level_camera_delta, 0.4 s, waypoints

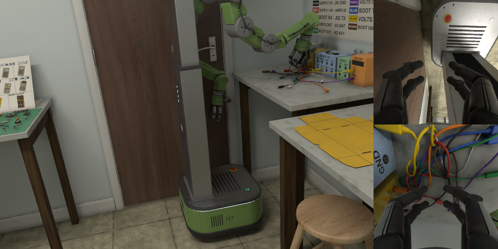R 588 399 1875, -15 94 31, -90 0 -44, 30, tips 19 -23 146, 18 23 147, -18 23 146, -18 -23 146. L 96 705 1959, -24 97 -5, 19 0 -98, 50, tips 18 33 146, 18 -33 146, -18 -33 146, -18 33 146. Base. Camera 1305, -4 35 94, 99 10 0

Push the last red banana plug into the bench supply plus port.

R482486542475458481499t500499500i500501500m500500500r500500500 L500500500500500500501t500500500i500500501m500500501r500500501 B500500500
